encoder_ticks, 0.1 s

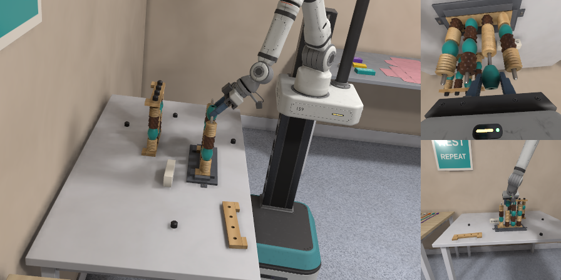R joints 35 31 126 78 -32 -35, 417 -385 244, 6 -67 -74, 100 10 0, 39. Torso joints 602. Base. Camera 1951 -324 916, -89 -3 -46, -10 99 12
2441,2399,3483,2941,1689,1648,39,602,0,0,2048

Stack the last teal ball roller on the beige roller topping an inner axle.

2441,2398,3484,2942,1689,1648,57,602,0,0,2048
